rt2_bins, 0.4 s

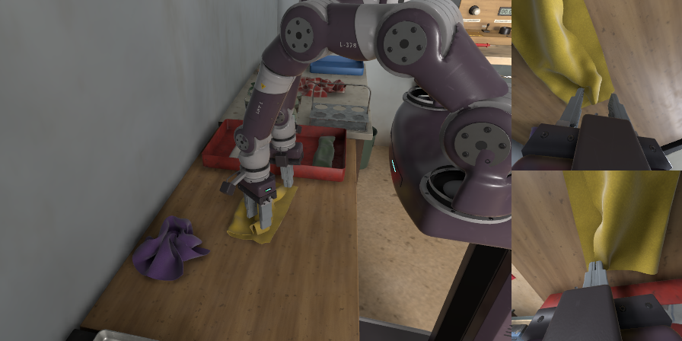R 393 -182 807, -13 0 -99, 99 -6 -13, 1. L 430 23 832, -6 3 -100, -77 64 6, 47. Base. Camera 251 685 1419, 23 -81 -55, -97 -26 -2

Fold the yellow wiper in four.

0 128 128 128 128 128 128 255 130 128 111 128 128 128 126 128 128 128
